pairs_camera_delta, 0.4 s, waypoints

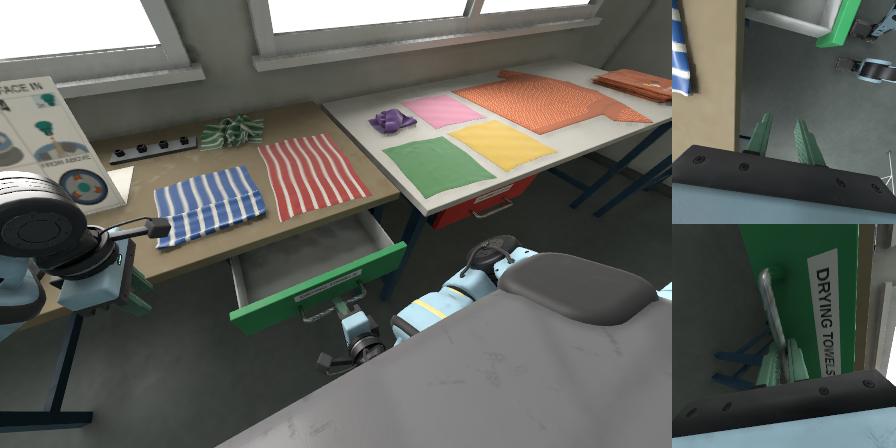R 7 196 544, -37 -34 87, -19 -89 -43, 12. L -337 128 389, -8 66 74, 41 70 -58, 32. Base. Head -25 50. Camera 1233, 0 -64 -77

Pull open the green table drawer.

R: position x=+22 y=+41 z=-30 rotation rx=-0.8 ry=+0.0 rz=-0.2 grip=-12 | L: position x=+0 y=+0 z=+0 | base forward=+0 left=+0 turn_left=+0.0 | head pan=+0.1 tilt=+0.1
